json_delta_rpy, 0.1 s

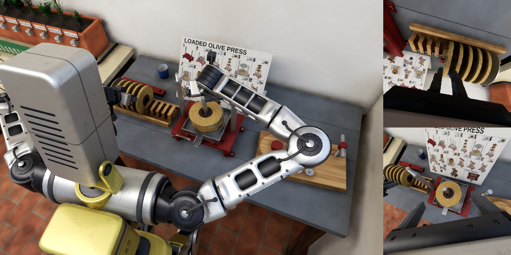R 460 -170 342, 54 20 -82, 35 -94 0, 110. L 527 191 168, 63 -11 -77, 17 99 0, 22. Base. Camera -142 -334 999, 55 22 -81, 25 -96 -9

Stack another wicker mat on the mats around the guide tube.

{}
